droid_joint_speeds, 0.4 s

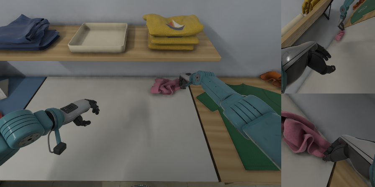R joints 60 14 -43 26 52 -29 -11, 693 -255 18, 13 2 -99, 98 17 13, 0, tips 14 37 126, 20 54 126, 4 52 127. L joints 2 52 -18 140 31 -57 22, 389 192 158, 23 -13 -97, -84 48 -26, 31, tips 15 -24 124, 21 -70 125, 4 -70 125. Torso joints 353. Base. Head 0 50. Camera 129 0 606, 65 0 -76, 0 -100 0

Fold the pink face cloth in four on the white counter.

[-0.04, 0.08, -0.03, 0.21, -0.11, -0.09, 0.19, 1.00, 0.000, 0.000, 0.000, 0.000, 0.000, 0.000, 0.000, 0.000, 0.000, 0.00, 0.00, 0.00, 0.00, 0.00, 0.00, 0.00, 0.66, 0.000, 0.000, 0.000, 0.000, 0.000, 0.000, 0.000, 0.000, 0.000, 0.000, 0.000, 0.000, 0.000, 0.00, 0.00]
